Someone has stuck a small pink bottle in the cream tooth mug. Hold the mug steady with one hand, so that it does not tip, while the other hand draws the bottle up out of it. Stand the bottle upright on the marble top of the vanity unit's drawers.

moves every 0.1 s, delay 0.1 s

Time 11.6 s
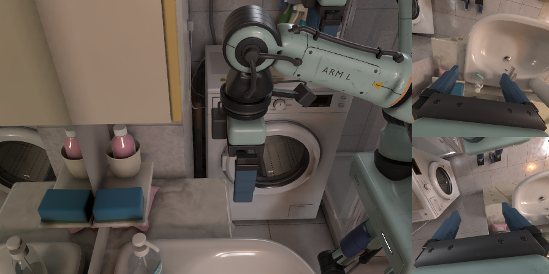C539 R562585434500600500502500400094e622556467 L514602353500600500502500400094e583572351

hold
R498503498500499502500 L498502502500500502500
R494508496499496504500 L495504505501499504500
R489514492499493508500 L491508508502498508500
R484520490498491511500 L488510511503497511497
R480524487497489514500 L484513514503497514500
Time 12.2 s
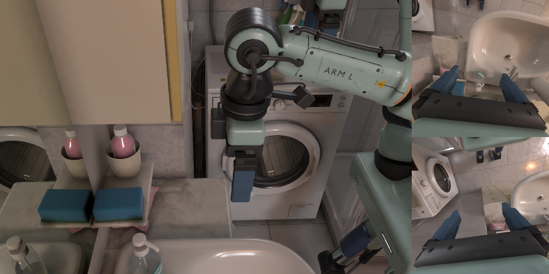C539 R560587432496600499505500400094e623556467 L512603354496600501503501400094e585570350

R477528484496487516500 L481514516503497516500
R474529483495486517500 L479516518503497518500
R473530482495486518500 L478516518503497519497
R472530482494487518500 L478516518503498520500
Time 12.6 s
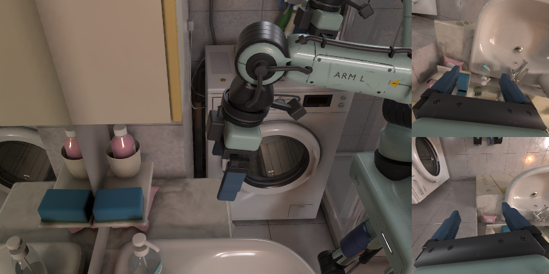C539 R552596428479598494520498402094e626556469 L506608359479598504506505400091e592566348

R471530482493487519500 L478516518502499520500
R470530482492488519500 L478515519502500520500
R468530482491489519500 L478515519501501520497
R467530481490490519500 L477514519501503520500
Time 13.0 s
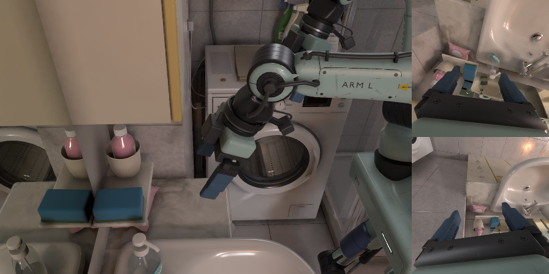C539 R542607421461590483535497406094e629557471 L499614366457590506506510401088e598562347

R465530481490491519500 L478514518501504520500
R463530481489493519500 L478513518501505519500
R461530482489494520500 L479513518500506519500
R463527486489496518500 L481511517500507517500
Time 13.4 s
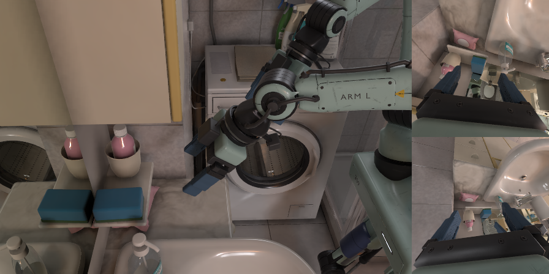C539 R531617415445577468546496411094e627557471 L492619372437577510500512401085e599561347

R468522489491498516500 L484509514500507514497
R473517491492500513500 L487506512501506511500
R474516491493500512500 L489506510500505510500
R469517490492501514500e469502476 L487507512500507512500
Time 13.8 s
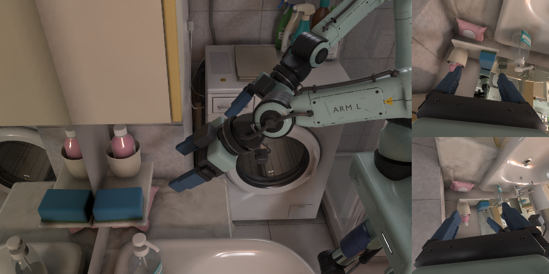C539 R519625411433561458550496413094e618557468 L486622377426565515490512401082e598562348

R462520490491503517500 L484508515501509514500
R456520491490505520500 L482509517501511515500
R452520493490507521500 L482509516501511516497
R452517496490509521500 L483508517501512516500
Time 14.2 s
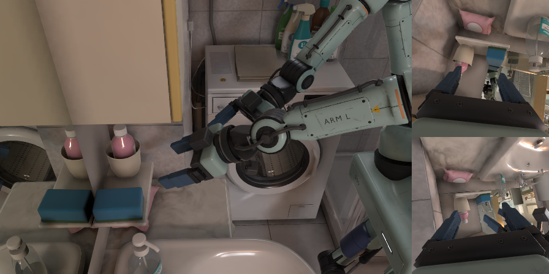C539 R508632407422544455549496413094e606559459 L481625382419553523479510403082e595564351

R453515498491510520500 L483507517502512515500
R454513500492511520500 L483506517502513515500
R454511500493511519500 L483505517503513515500
R455509502494512519500 L484505517503513514500
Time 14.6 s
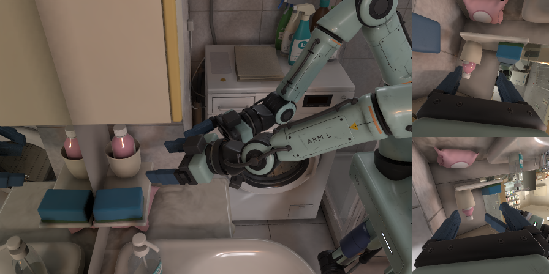C539 R491637406410519460540498409094e588567445 L475627388415537536464507407079e588568351

R456507503494512519500 L485504516503513513497
R460505505495512518500 L487502514503512512500
R465504505496511515500 L489502512503510510500
R472502505498509512500 L491501510502508508500
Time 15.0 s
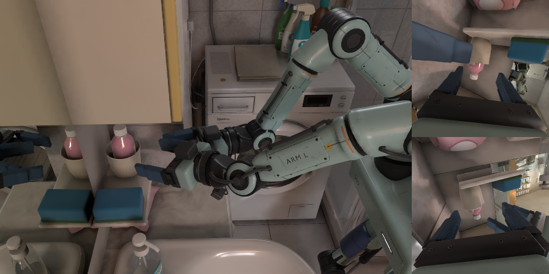C539 R476639407404496472528499404094e574580435 L469629394416523550449503414076e580575350

R479501503498507509500 L493501507501506506500
R487500502499504506500 L496500504501504504500
hold
hold
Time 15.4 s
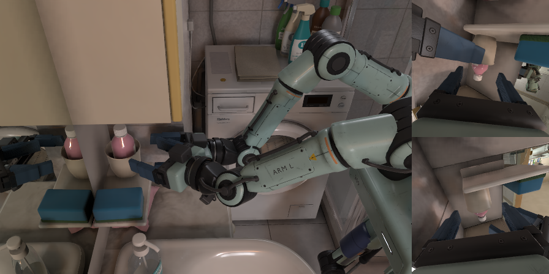C539 R468640408403484481520500402094e568589431 L467629397419515557442500418076e576580350

hold
R492501501500500500497 L493499505
R483501500e496509497 L485499510
R474501499500499500500e493514496 L478499515
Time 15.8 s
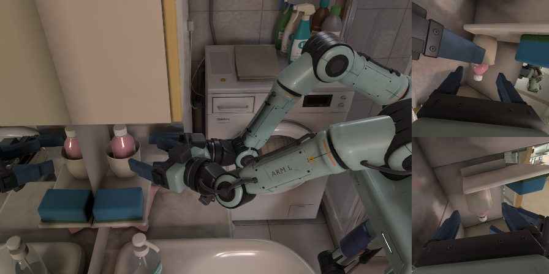C539 R467640408403483481519500402091e568590430 L466629397420514558442500419076e575580350

R470500497 L474501517
R469500495 L474500518500500501500
R470500494 L474500518
R474501494 L478500515
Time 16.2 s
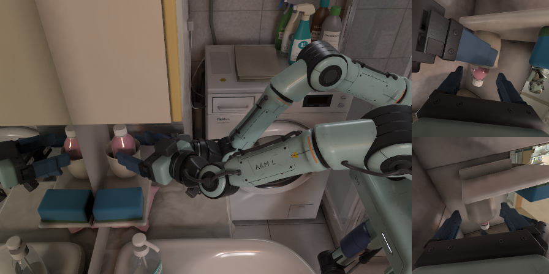C539 R458640407404483480520500402091e565595429 L458629403420514558442500419076e570586354

R480500495 L483499511
R487500498 L489500507
R493500499
L497500502
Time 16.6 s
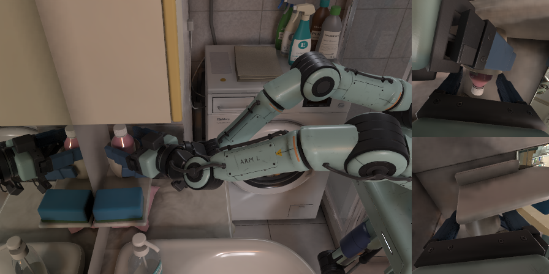C539 R450640406404483480520500402091e562601428 L452629407420513558442500419076e566593358

R499500499
hold
R500500500500499499479 L500500500500500500467
R500500500
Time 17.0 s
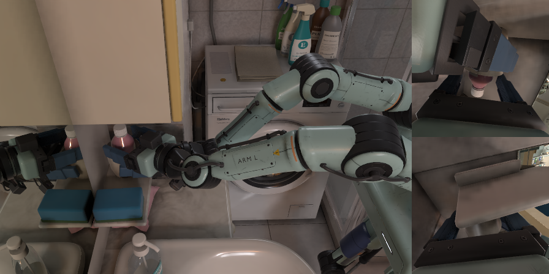C539 R449640406404483480520500402091e562601428 L451629408420513558442500419076e566593358

hold
hold
L501498500
L501493500
L501485499501500501500
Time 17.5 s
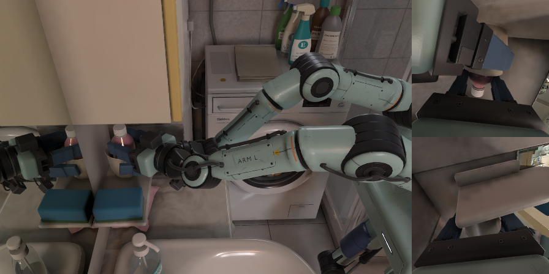C539 R449640406404484479521500402078e562601429 L451629408420513558442500419050e566593358

L503475498503500504500
L504468497504500506500
L505465497505500507500
L505464497505500507500
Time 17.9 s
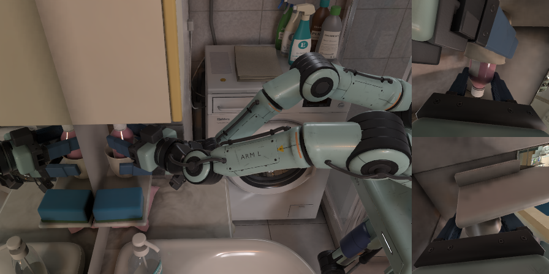C539 R449640406404484479521500402078e562601429 L452622407419510558442500419050e568590357

L505469497504500506500
L504474498503500505500
L502484498
hold
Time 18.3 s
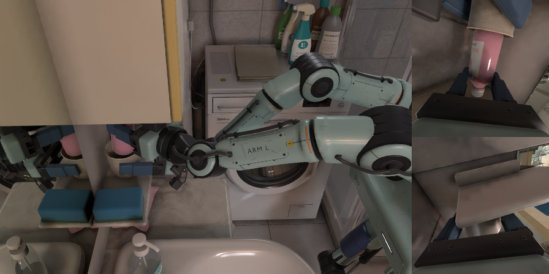C539 R449640406404484479521500402078e562601429 L454611406419501558442500419050e570586355

L500498500
hold
hold
L506500496
L512500491
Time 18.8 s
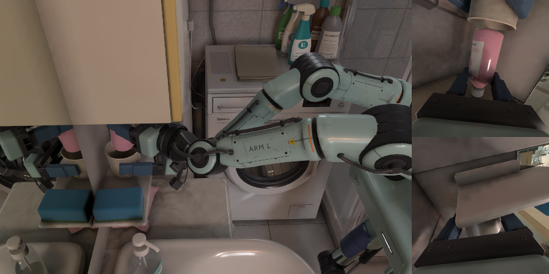C539 R449640406404484479521500402078e562601429 L454609406419500558442500419050e571586355

L520499484
L525499479
L530500475
R500500500500500500513 L534501472
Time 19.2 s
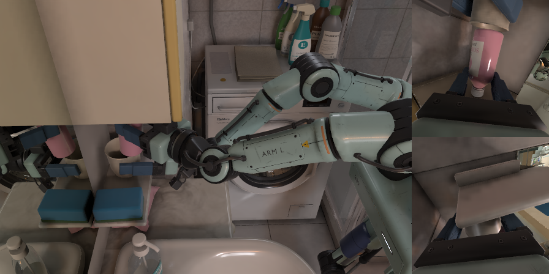C539 R449640406404484479521500402078e562601429 L460609400419500558442500419050e574581351

L537502470
R502500500 L539502469
R513500502 L539505468500498499500
R526500504 L539507468500496499500
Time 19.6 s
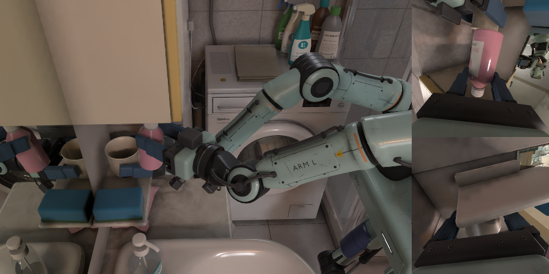C539 R449640406404484479521500402091e562601429 L473610390418500558442500418050e583573344

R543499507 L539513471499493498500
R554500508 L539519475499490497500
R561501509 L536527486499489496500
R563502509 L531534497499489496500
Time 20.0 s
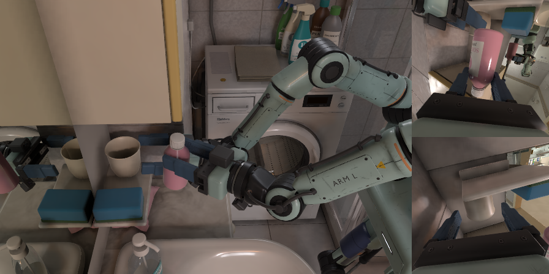C539 R464640408404484479521500402091e566593430 L486615380414502550450501414050e593567339

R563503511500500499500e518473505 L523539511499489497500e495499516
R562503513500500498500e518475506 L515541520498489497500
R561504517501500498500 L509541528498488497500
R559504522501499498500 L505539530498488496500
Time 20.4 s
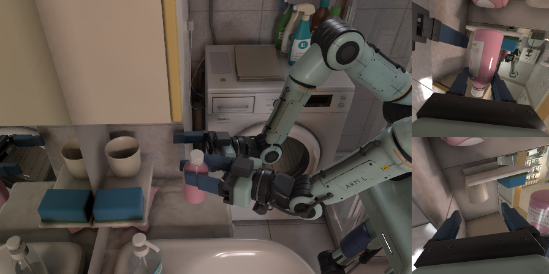C539 R486641411403485479521500402091e572583432 L494628383408507539461501408050e593566342

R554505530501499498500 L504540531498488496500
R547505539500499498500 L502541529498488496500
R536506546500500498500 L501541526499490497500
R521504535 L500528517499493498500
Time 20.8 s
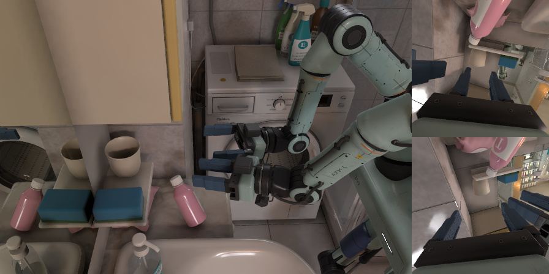C539 R504643421403488478522500402091e577577438 L495642393404511525475500403043e585570354

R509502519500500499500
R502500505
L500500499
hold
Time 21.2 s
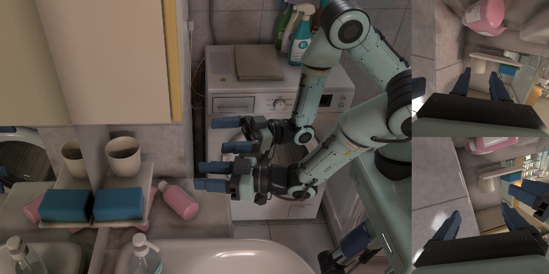C539 R508644428403489478522500403091e577576443 L495647396403513521479500402043e581574361

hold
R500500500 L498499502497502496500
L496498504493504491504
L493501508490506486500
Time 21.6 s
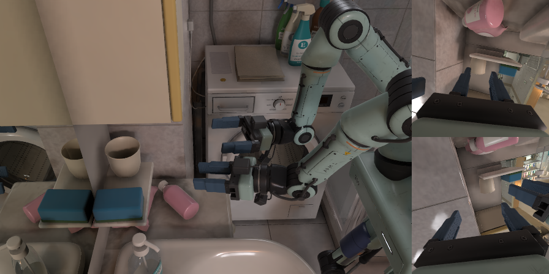C539 R508644428403490478522500402091e577576443 L495647397404515521478499402043e581574361

L491505510488507483503
L489510511487507482500
L489512511486507481500
L490513510486507481500
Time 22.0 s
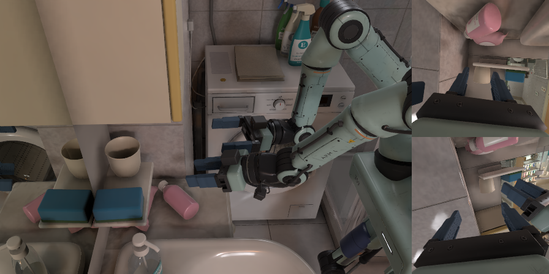C539 R508644428403489478522500402091e577576443 L492649400410536525469490405050e585570360

L491514510486508481505
L492514509487508481500
L492515509487508481500
L492514508487508481500
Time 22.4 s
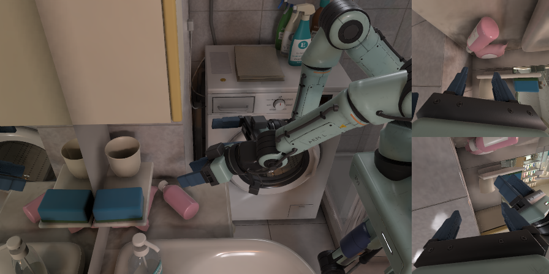C539 R508644428403489478522500402091e577576443 L488653403423559525458482411055e586570366

L493515508486508481505
L494515507486508481500
L494515507486507481500
L494516505486507481500
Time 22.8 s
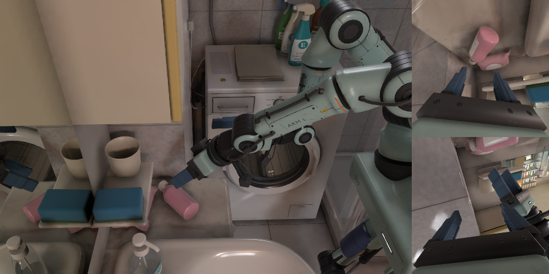C539 R508644428403489478522500402091e577576443 L486659406441578520445479419060e584574377

L494516505486507481505
L495517503486507481500
L496517503487507481500
L497515502488507483500
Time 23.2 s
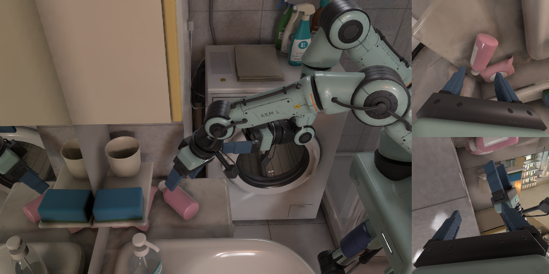C539 R508644428403490478522500402091e577576443 L484664408461591510434480428065e577585385

L499513501490506486500
L500508500
L500504500497502496503
hold
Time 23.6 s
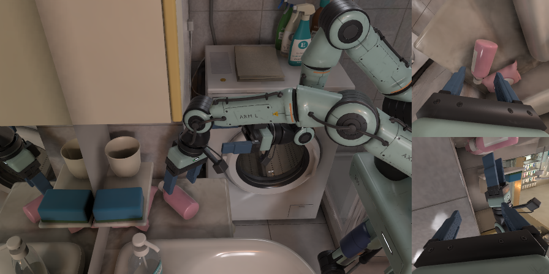C539 R508644428403490478522500402091e577576443 L483668408475597502427482434066e569599387

L500500500500500500500
hold
hold
hold
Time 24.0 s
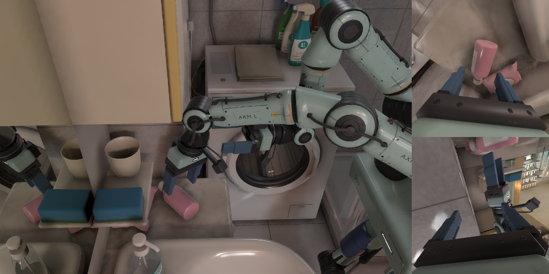C539 R508644428403489478522500402091e577576443 L483668408476597501427483434068e569600387

L498508499
L496517498500501500500
L494527498
L493529499
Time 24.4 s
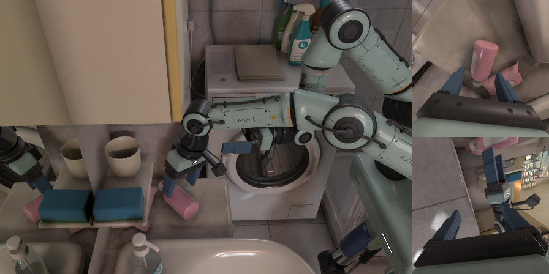C539 R508644428403489478522500402091e577576443 L483671408476597501426483435068e568601387

L494527499
L495521500
L496513500
L498508500
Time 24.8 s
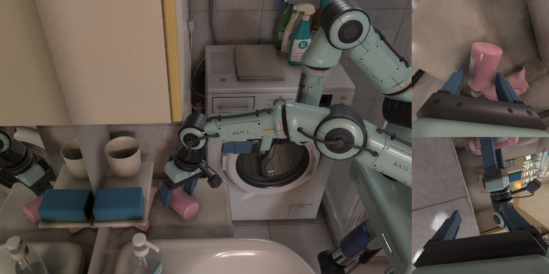C539 R508644428403490478522500402091e577576443 L480680408476597501426483435068e566608387

hold
hold
hold
L500500500500500500475
hold
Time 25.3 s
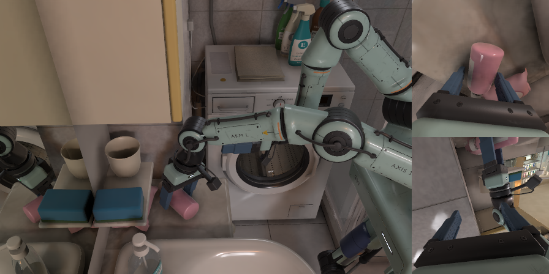C539 R508644428403489478522500402091e577576443 L480681408476597502426483435068e565609387

hold
hold
hold
hold
L500499501
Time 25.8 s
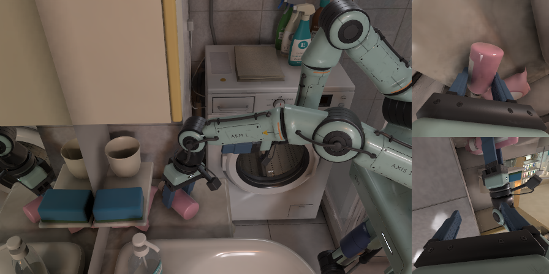C539 R508644428403489478522500402091e577576443 L480681407476597502426482435051e565609387

L500493501502500502500
L500486500503499504500
L501479499507498509500
L502479499509496513500
L504480499512496517500
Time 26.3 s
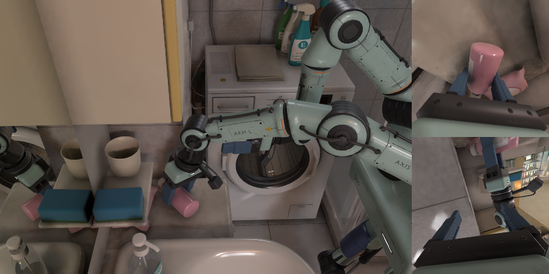C539 R508644428403489478522500402091e577576443 L480678408471596505428482433051e567603387

L506482498513495518500
L508483497513495518500
L510485497513495518500
L511486496513495518500
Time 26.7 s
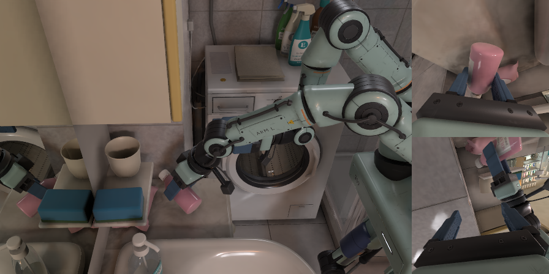C539 R508644428403489478522500402091e577576443 L482672407452586516436478427051e574587382

L511487495513495518500
L512488494513495518500
L512489495512495518500
L513490495513495519500
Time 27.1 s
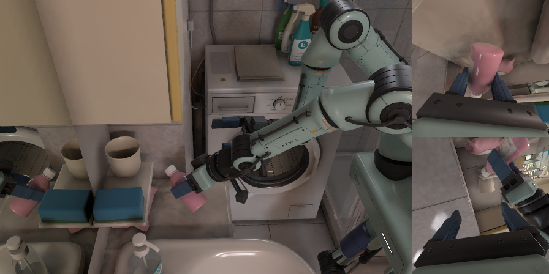C539 R508644428403489478522500402091e577576443 L485667405434571525445478420051e578578370

L513490495513495519500
L513491495513495519500e492508466
L512492495513496519500e490511475
L512494495513496519500e488515483
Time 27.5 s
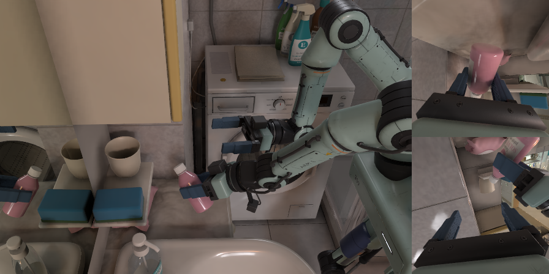C539 R508644428403489478522500402091e577576443 L490664404419551530455480413051e577578357

L512495495514496519500e486518490
L512497496514495519500e484522495
L511497496513495519500
L509498496513495519500
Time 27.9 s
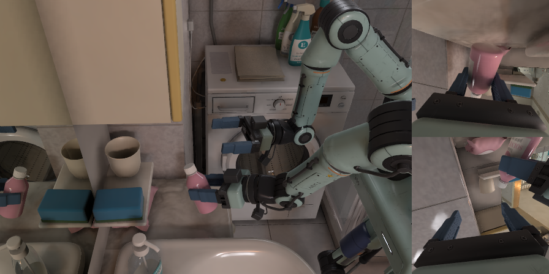C539 R508644428403490478522500402091e577576443 L494663402409527532463485408051e572583352

L508499496513495519500
L506500496513495518500
L505501497513495517500
L504501497511496515500
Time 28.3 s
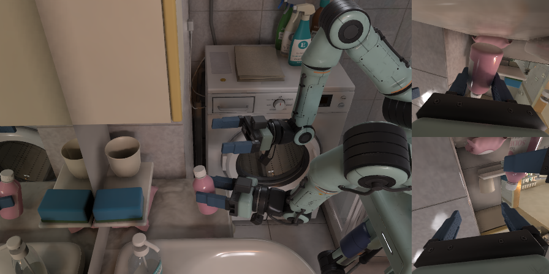C539 R508644428403489478522500402091e577576443 L497663401404502529471493404051e566594354

L503502498509497513500
hold
L500500500502499504500
L500499500
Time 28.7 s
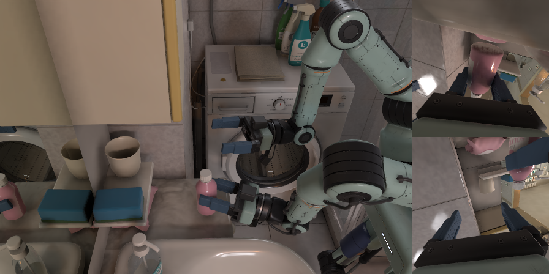C539 R508644428403490478522500402091e577576443 L498663400404484524476500403051e561604356

hold
hold
L500505500
L500510500
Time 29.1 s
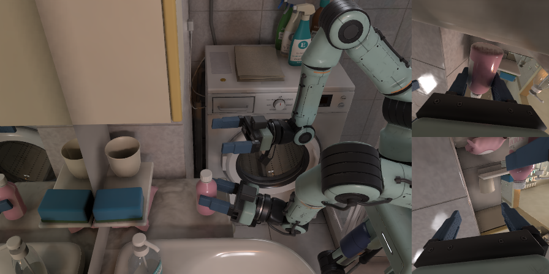C539 R508644428403489478522500402091e577576443 L498663400404483523476500403051e561605356

L500515500
L500514500500500501500
L500509500
L500505500500500500529
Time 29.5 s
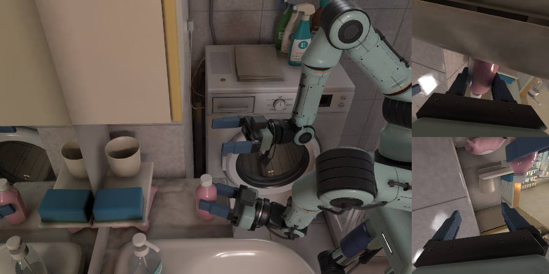C539 R508644428403490478522500402091e577576443 L498668400404483523476500403051e559608357

hold
hold
hold
L501500500
L508501498
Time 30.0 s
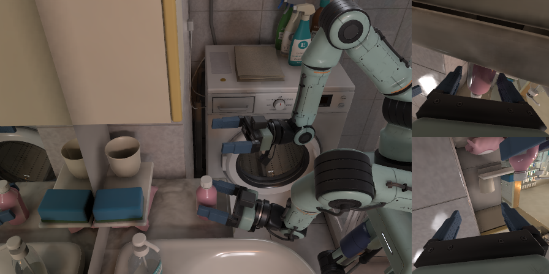C539 R508644428403489478522500402091e577576443 L498668400404483523476500403080e559610357

L518501496
L529502493
L537500491
L541498490
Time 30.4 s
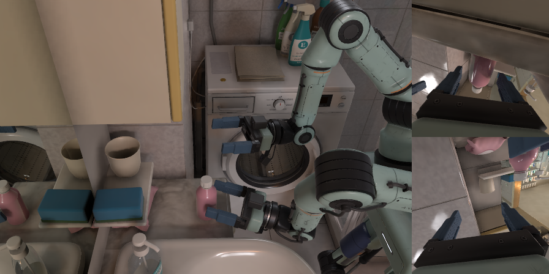C539 R508644428403489478522500402091e577576443 L505669398404483524476500403080e559609357

L542494490
L538491491
L531489493
L520492496
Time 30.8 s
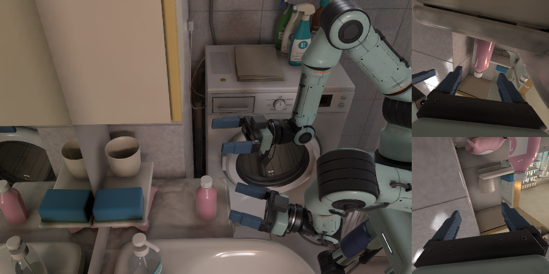C539 R508644428403489478522500402091e577576443 L520666394404483523476500403080e560608355

hold
hold
L500499500
hold
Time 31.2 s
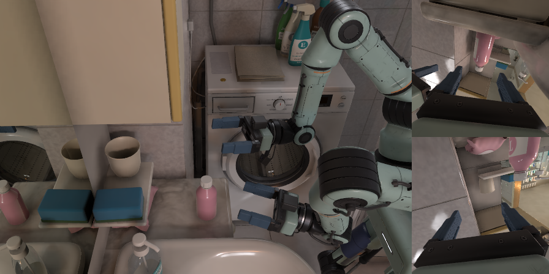C539 R508644428403489478522500402091e577576443 L522665394404483523476500403080e560607355

hold
hold
hold
hold
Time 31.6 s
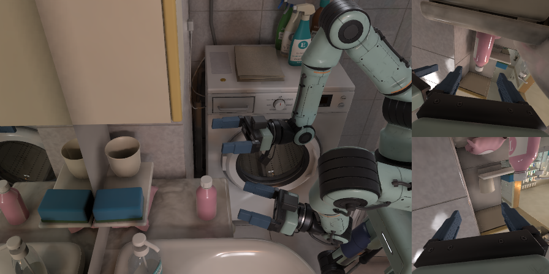C539 R508644428403489478522500402091e577576443 L522665394404483523476500403080e560607355

hold
hold
